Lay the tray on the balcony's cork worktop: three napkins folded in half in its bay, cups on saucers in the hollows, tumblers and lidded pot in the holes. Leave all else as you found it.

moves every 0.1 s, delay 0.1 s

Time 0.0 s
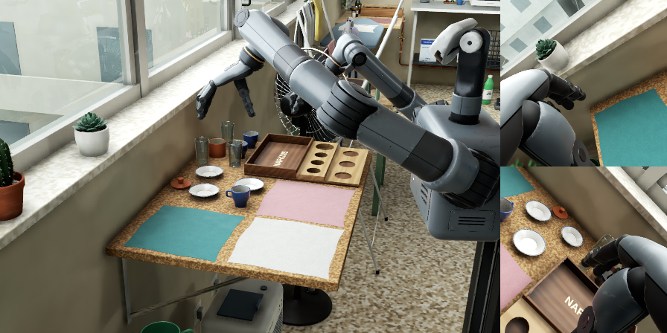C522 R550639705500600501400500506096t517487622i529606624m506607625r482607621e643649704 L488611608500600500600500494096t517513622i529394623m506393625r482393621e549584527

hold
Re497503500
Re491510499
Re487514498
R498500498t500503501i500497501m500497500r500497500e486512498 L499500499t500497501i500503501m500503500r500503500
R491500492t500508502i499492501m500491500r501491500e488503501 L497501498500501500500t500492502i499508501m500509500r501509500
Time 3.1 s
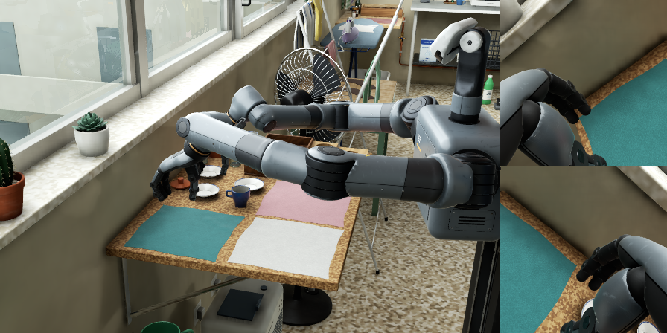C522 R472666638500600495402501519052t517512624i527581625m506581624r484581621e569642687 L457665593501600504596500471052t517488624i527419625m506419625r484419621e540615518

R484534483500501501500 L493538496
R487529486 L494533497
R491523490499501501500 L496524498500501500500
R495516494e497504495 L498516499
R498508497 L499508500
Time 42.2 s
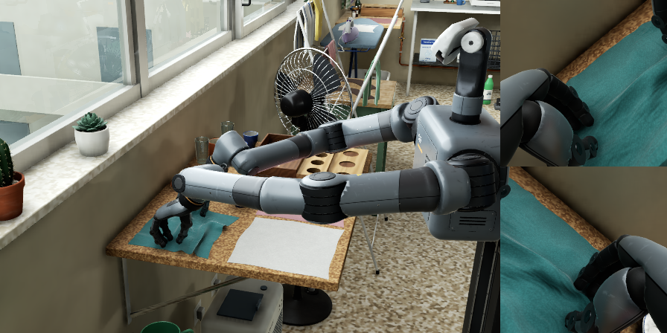C522 R463691632500600497402500522025t517526624i525566625m506570625r486567621e564652677 L454693593500600503595501469001t518455618i525442622m506433623r486435621e539629523

Rt500507500i499494500r500495500 Lt502487494i499509497m500511498r500504500
R499500500500500500500t500507499i499494499r500495500 L499500500500500500500t499516507i500495503m500494502r500504500
Ri500495500m500500501r500495500 Lt499514507i500497503m500490503r501507499
Rt500500499i499494500r500495500 Lt499510506i500498502r501506499
Rm500501500r500495500 L500501500t499501502i500500501r501506500
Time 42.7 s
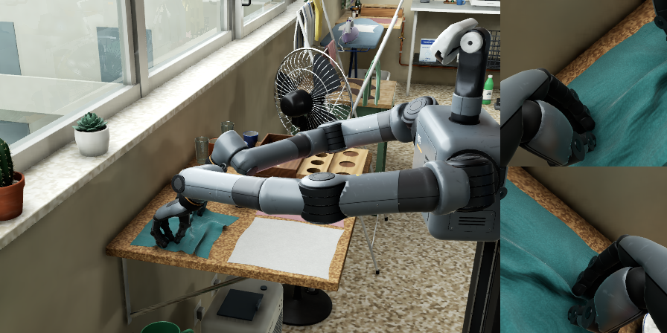C522 R463691632500600497402501522015t517533623i524558625m506570625r486559621e564652676 L453693593500600503595501469008t517462622i525441624m506433624r486442621e539628523

Ri499495500r500495500 Lt499499501i500503501r500505500
R500501500i499494500r500495500 Lt500498501r500505500
Ri499494499r500495500 Lt500497500i500505500r500505500
Ri499493498r500495500 Lt500496500i499507499r500505500
Rt501509498i500494497m500497499r500502500 Lt500495499i499507499r500505500
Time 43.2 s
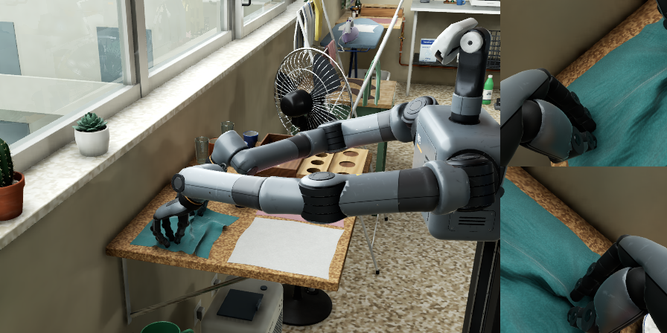C522 R463691632500600497402500521014t517530623i524550624m506571624r487552621e564652677 L454692593500600503595501469005t517460624i524446625m506431624r487449621e539628523

Rt502521493i499490495m500494498 Lt500495500i500505500
Rt504531487i499485492m500491497 Lt500494500i500505499
Rt504529487i499484492m500492498 Lt501493499i500504499m500501500r500496500
Ri499482492 Lt502483493i499512496m500506499r499494500
Ri498481492m500497500r500499500 Lt504471486i498519492m500510498r500496500
